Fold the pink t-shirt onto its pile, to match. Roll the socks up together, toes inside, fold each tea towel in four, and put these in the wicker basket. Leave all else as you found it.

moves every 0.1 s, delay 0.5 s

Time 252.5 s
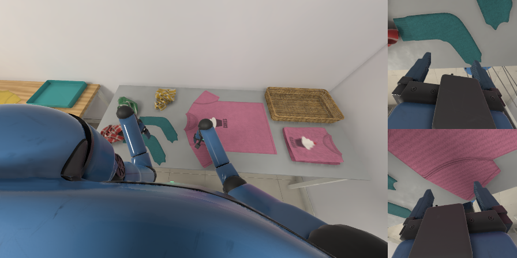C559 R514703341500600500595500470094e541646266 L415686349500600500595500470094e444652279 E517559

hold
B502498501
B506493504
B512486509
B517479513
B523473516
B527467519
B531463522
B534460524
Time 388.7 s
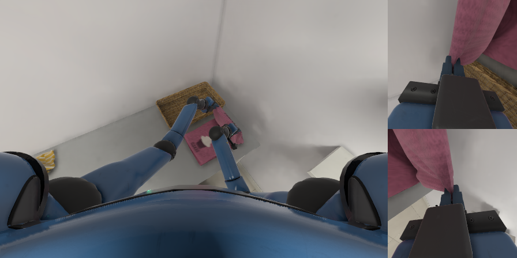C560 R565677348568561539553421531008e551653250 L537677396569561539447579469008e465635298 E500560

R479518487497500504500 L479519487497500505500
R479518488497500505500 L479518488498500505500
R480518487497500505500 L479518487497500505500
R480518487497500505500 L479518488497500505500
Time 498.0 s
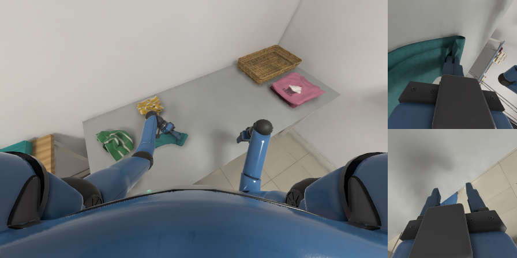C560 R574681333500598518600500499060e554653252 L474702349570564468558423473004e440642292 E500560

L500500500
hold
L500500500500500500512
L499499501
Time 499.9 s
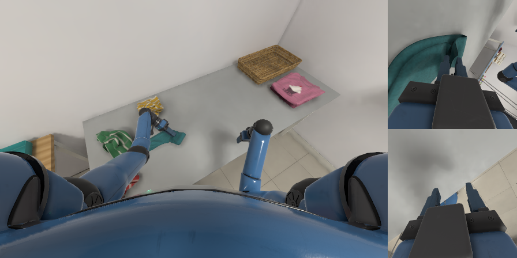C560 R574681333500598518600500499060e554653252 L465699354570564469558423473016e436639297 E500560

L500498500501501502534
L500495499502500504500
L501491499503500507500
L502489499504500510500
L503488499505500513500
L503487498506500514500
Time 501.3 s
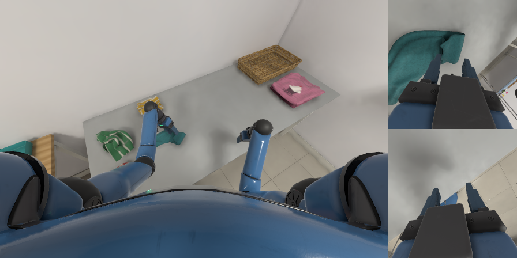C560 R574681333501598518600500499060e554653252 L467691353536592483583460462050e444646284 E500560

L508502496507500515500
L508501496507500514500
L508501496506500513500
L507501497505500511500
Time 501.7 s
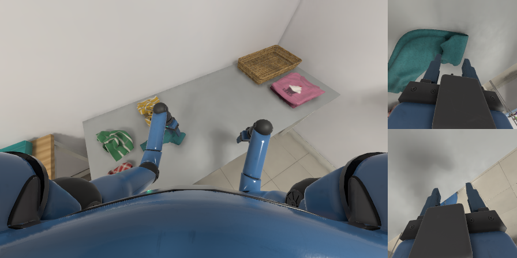C560 R574681333501598518600500499060e554653252 L469692352517598491589481459050e449648279 E500560

L505501498503500508500
L503500498502500505500
L502500499
hold
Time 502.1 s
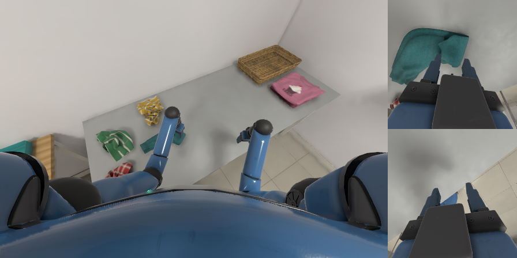C560 R574681333501598518600500499060e554653252 L473693350496600502591505459050e452649274 E500560

L500500500500500500500
hold
L500500500500500500488
L500502500
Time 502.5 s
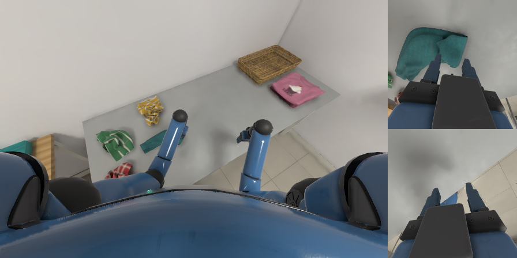C560 R574681333500598518600500499060e554653252 L475693349487599505590514459050e454649273 E500560

L501505500500500501500
L502508500501500502500
L502511500
L502514499501500502500
L503515499502500503500
L503515499
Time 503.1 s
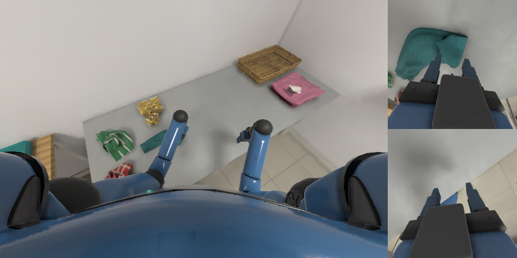C560 R574681333500598518600500499060e554653252 L475694349487599505590514459043e454649273 E500560

L502513500501500502500
L502509500
L501505500
L500502500
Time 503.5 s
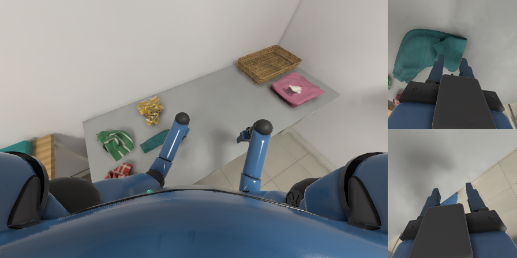C560 R574681333501598518600500499060e554653252 L476700349483598507589519459038e455650272 E500560

L500501500
hold
hold
hold
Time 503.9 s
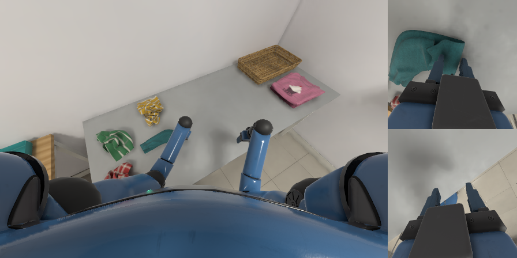C560 R574681333500598518600500499060e554653252 L477704349481598508589521459038e455650272 E500560

L500500500
L500501500
L499502500
L499503500
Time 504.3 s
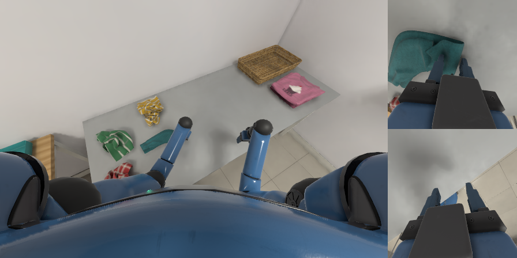C560 R574681333500598518600500499060e554653252 L477705349481598508589521459038e455650272 E500560

L499503500
L500502500
L500502500
L499503500
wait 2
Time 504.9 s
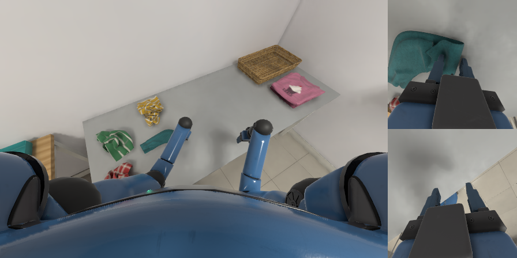C560 R574681333500598518600500499060e554653252 L476706349481598508589521459038e455650272 E500560

hold
L499503500500500501497
L500502500
hold
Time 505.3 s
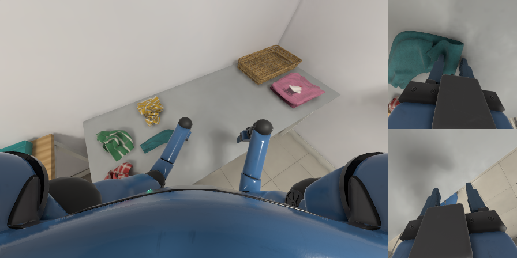C560 R574681334500598518600500499060e554653252 L476706350481598508589520460038e455650272 E500560

hold
hold
L499502500500500500497
hold
L499502500500500500497
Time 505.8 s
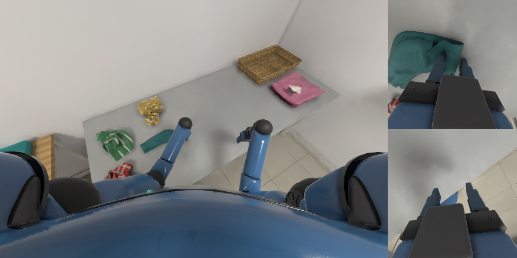C560 R574681334500598518600500499060e554653252 L476706350481598508589521460037e455650272 E500560

hold
L500502500500500500497
hold
L500502500500500500497
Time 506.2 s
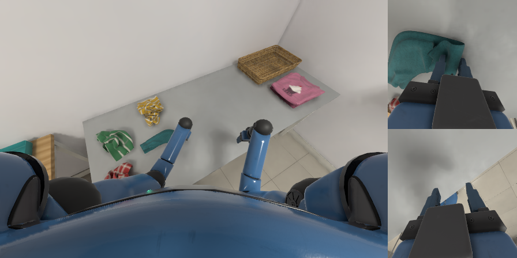C560 R574681334500598518600500499060e554653252 L476706350481598508589521459032e455650272 E500560

hold
L500503500500500500497
hold
L500502500500500500497
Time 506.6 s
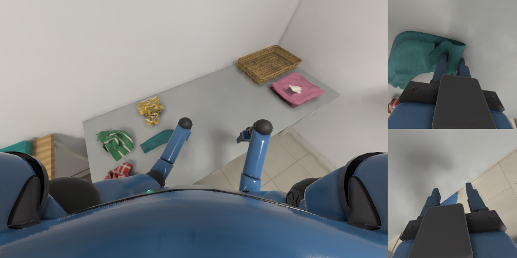C560 R574681334500598518600500499060e554653252 L476706350481598509589521459027e455650272 E500560

hold
L500503499499501499497
hold
L500503499500500500497
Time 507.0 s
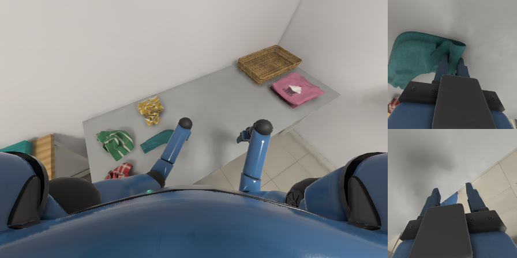C560 R574681334500598518600500499060e554653252 L476706350480598509589522460022e455650272 E500560

hold
L501503499499500499497
L501502500499500499500
L500503500499500500497
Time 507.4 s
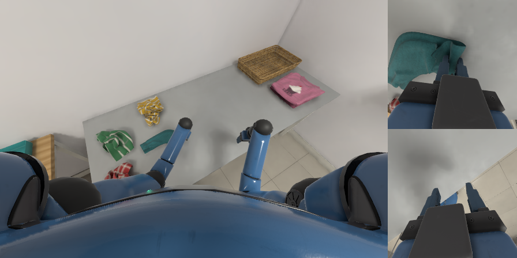C560 R574681334500598518600500499060e554653252 L476706350481598509589521459019e455650272 E500560

hold
L500503499500500499497
hold
L501502499499500499497
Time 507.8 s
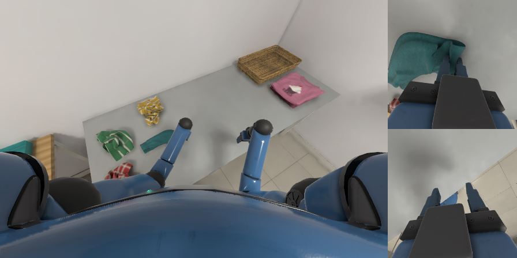C560 R574681334500598518600500499060e554653252 L476706350481598509589521459016e455650272 E500560

hold
L500503500500500500497
hold
L500503499500500500497
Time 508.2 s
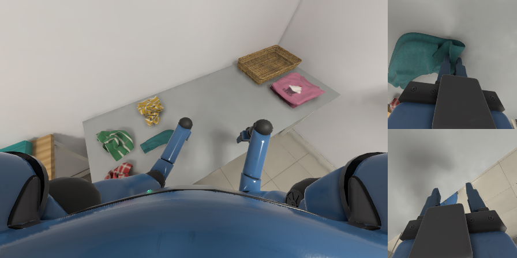C560 R574681334500598518600500499060e554653252 L476706350480598509589522459014e455650272 E500560

hold
L500503500499500499500
L500503500499500499494
L501503499499500499494
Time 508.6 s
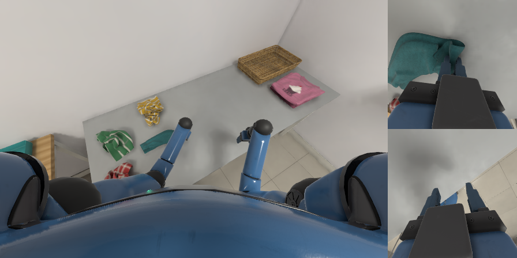C560 R574681334500598518600500499060e554653252 L476706350480598509589522459013e455650272 E500560

L501501499500500500495
L500499499500500500495
L500499500500500499495
hold
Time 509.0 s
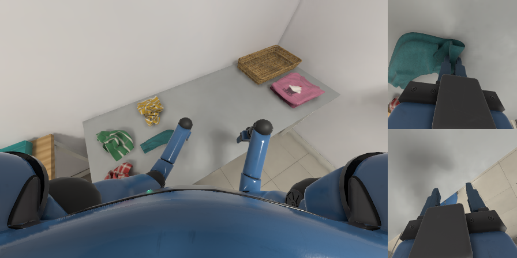C560 R574681334500598518600500499060e554653252 L476706350480598509589521460010e455650272 E500560

hold
hold
L500498500499500499500
L500495500498500496500
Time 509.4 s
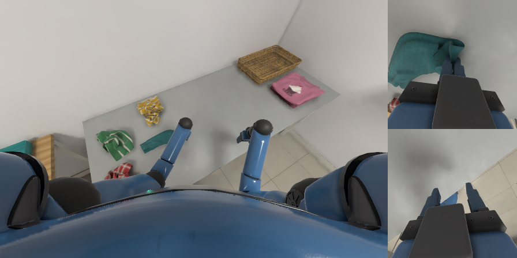C560 R574681333500598518600500499060e554653252 L476706350481598509589521460009e455650271 E500560

L499492500497499493500
L497489500496499491500
L496487501495499488500
L495486501494498486500
L494487502494496485500
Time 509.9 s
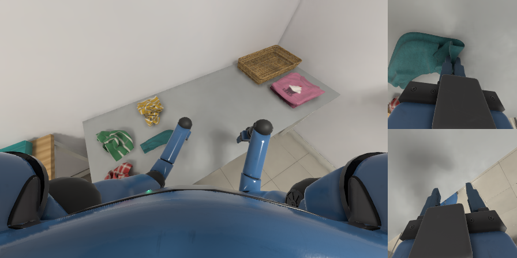C560 R574681334500598518600500499060e554653252 L476705350483598508589519459009e454650272 E500560

L493489502494495485500
L491489503495494486500
L490490503495494486500
L489492503495494485500
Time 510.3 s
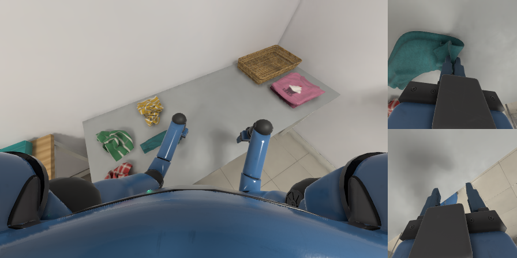C560 R574681333500598518600500499060e554653252 L475700350498600501592502460008e452649273 E500560

L488494503495494485500
L488497503496493486500
L488500503497493486500
L488502502497493485500
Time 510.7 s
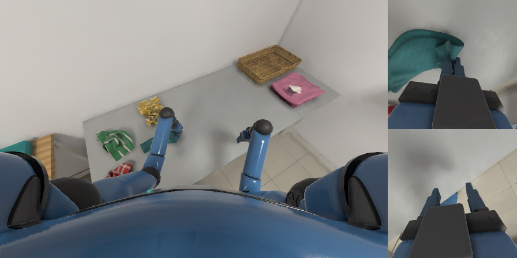C560 R574681333500598518600500499060e554653252 L471695351523597493592476470008e448649276 E500560

L487503502498493485500
L487504501498492486500
L487506501498492487500
L488508500498494487500
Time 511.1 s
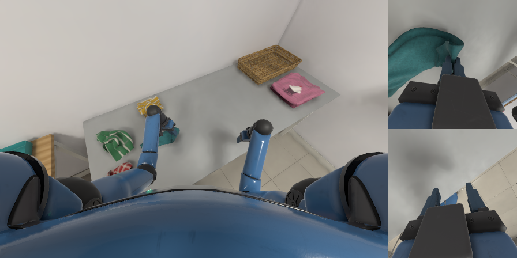C560 R574681333500598518600500499060e554653252 L466693352542590491588457479008e443648278 E500560

L488509500499495488500
L490510500500495491500
L492509499500496493500
L495507499500497495500
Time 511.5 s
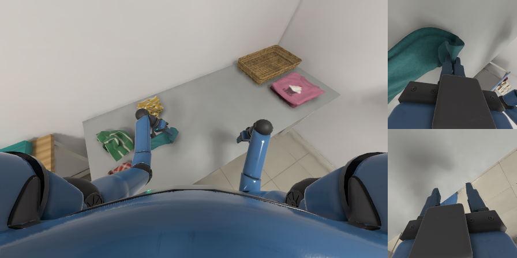C560 R574681333500598518600500499060e554653252 L461695353562579493578438491008e438648278 E500560

L497504499500498497500
L499502499
hold
L500500500
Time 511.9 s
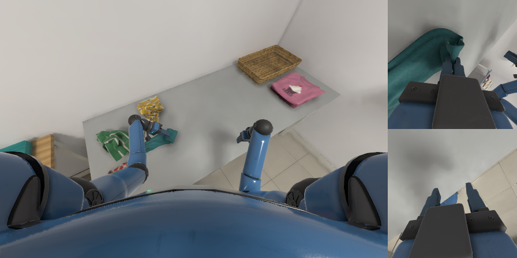C560 R574681333500598518600500499060e554653252 L456699353575567498566425497008e435648279 E500560

hold
hold
L498501500499499499500
L496503500499498499500
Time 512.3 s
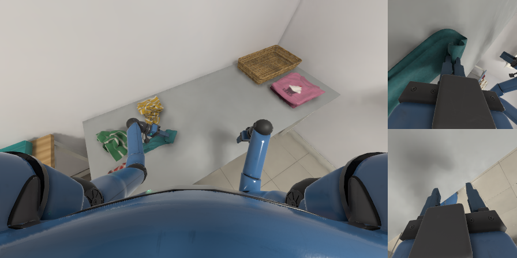C560 R574681333500598518600500499060e554653252 L455701353576565499565424499008e434647279 E500560

L496504500500497499500
L496504500500497500500
hold
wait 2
L499499500500500500520
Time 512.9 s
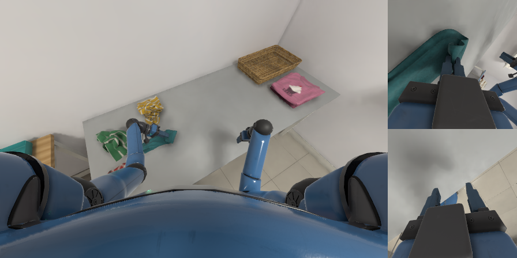C560 R574681333500598518600500499060e554653252 L453702353577564501564423501008e434647279 E500560

L498498499
L497497499
L495496500
L493496500
L492496500
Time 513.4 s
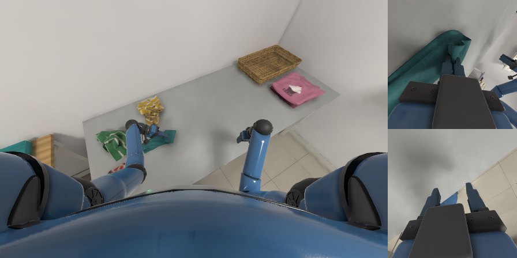C560 R574681333500598518600500499060e554653252 L453702353577564502564423502008e434648278 E500560

L491496500
L490496500
L490495499
L490495499
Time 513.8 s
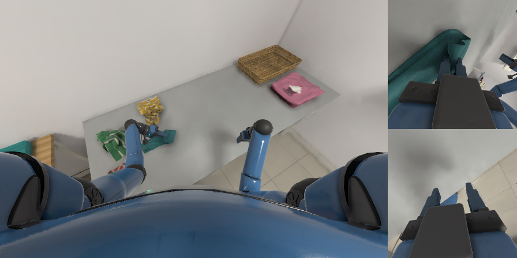C560 R574681333500598518600500499060e554653252 L451701353577564502564423502028e433647278 E500560

L494497500
L498499500
hold
hold
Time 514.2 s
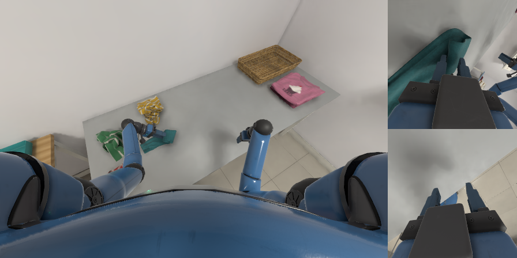C560 R574681333500598518600500499060e554653252 L446699353577564502564423502028e432647279 E500560

L501497500500500502516
L501494500500501505500
L502491499500501508500
L502488499500501511500
L503486499499501514500
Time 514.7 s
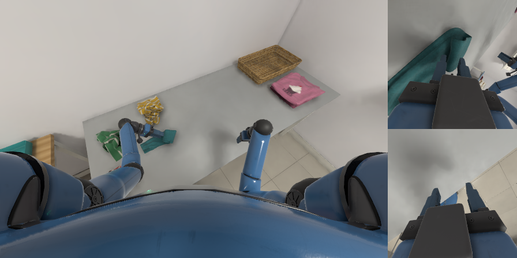C560 R574681333500598518600500499060e554653252 L445698353577564502564423502028e431647279 E500560

L504486499499501516500
L505489499500502517500
L506492499500502517500
L507497499500502517500
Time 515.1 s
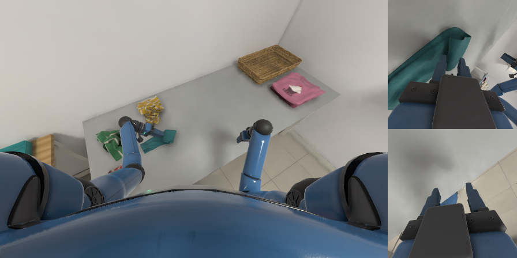C560 R574681333501598518600500499060e554653252 L445695353570571501571430501042e433648277 E500560

L507500500500502517500
L507501501501502517500
L508501501501502517500
L510501501501502517500
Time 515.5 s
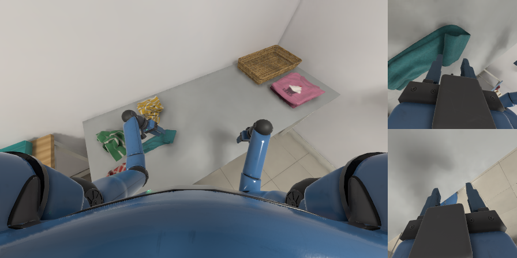C560 R574681333501598518600500499060e554653252 L447690352551586500586449499044e438649275 E500560

L511501501501503516500
L512500502501503516500
L512500502501502517500
L512500502500502515500
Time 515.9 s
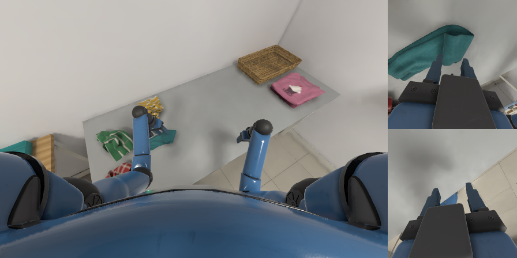C560 R574681333501598518600500499060e554653252 L450690352527596500596473497044e443649275 E500560

L511500502500502512500
L508500502501501509500
L505500501501501506500
hold
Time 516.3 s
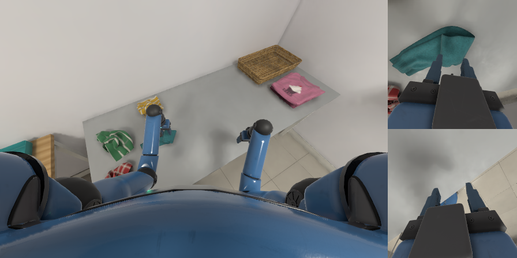C560 R574681333501598518600500499060e554653252 L456690353498600501600502492044e448649275 E500560

L500500499500500501500
hold
hold
L501503501500500500496
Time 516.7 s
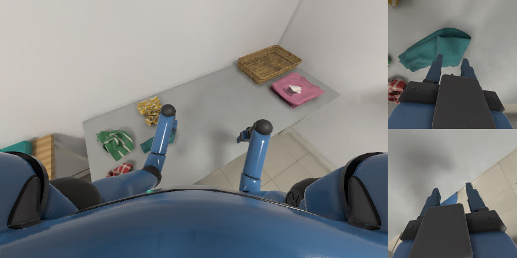C560 R574681333500598518600500499060e554653252 L459690354483599502598517490044e451649277 E500560

L501506501500501500500
L501510501500502500500
L502513502500503501500
L503517502500503501500
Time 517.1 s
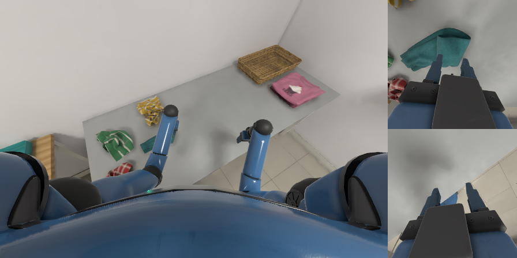C560 R574681333501598518600500499060e554653252 L459690354482598502598518490044e451649277 E500560

L503519503500503501500
L503518503500503501500
L503515503501503501500
L502511502501503501500
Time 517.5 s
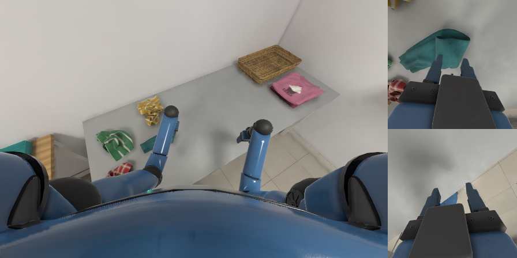C560 R574681333500598518600500499060e554653252 L460695354482598502598518488040e452649277 E500560

L501507500
L500503500
L500501500
hold
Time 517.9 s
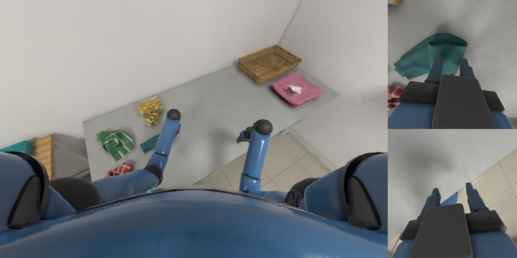C560 R574681333500598518600500499060e554653252 L461702356480598502597520484040e452648277 E500560

hold
hold
L500501500
hold
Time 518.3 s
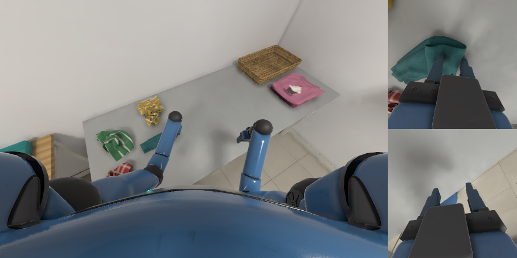C560 R574681333500598518600500499060e554653252 L462705356480598504596521482040e452648277 E500560

L499501500
L499501500
hold
L500501500
hold
L500501500
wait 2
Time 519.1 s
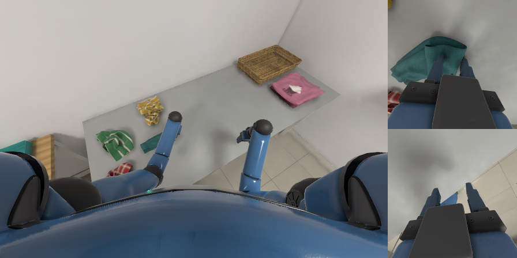C560 R574681333500598518600500499060e554653252 L461705356480598504596521482040e452648277 E500560

hold
hold
L500501500
hold
hold
L500501500
hold
hold
hold
L500501500500500500497
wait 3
L500502500500500499497
hold
L500501500500500500497
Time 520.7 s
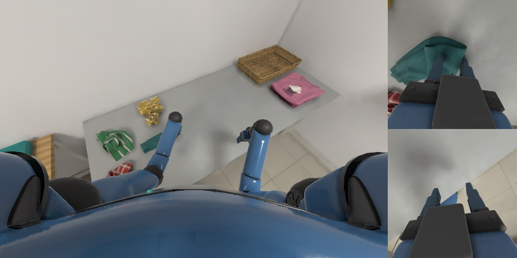C560 R574681334500598518600500499060e554653252 L461706356479598504596521482040e452648277 E500560

hold
L500501500500500499497
hold
L500502500500500499497
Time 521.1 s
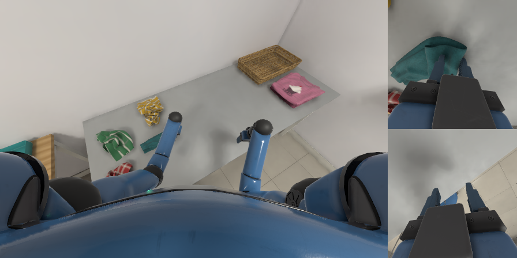C560 R574681334500598518600500499060e554653252 L461706356480598504596521482035e452648277 E500560

hold
L500502500500500500497
hold
L501502500500500499497
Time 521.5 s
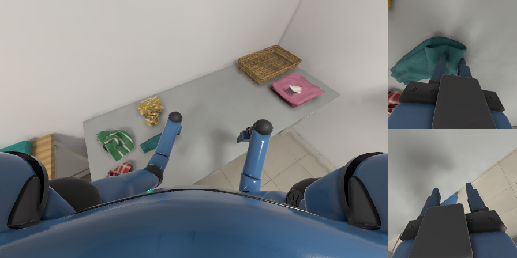C560 R574681334500598518600500499060e554653252 L461706356480598504596521482027e452648277 E500560

hold
L500502500500500500497
hold
L500503500499500499497
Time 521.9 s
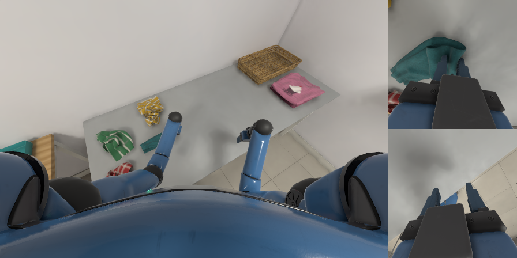C560 R574681334500598518600500499060e554653252 L461706356479598504596521482025e452648277 E500560

hold
L501502500500500499497
hold
L500503499500500500497
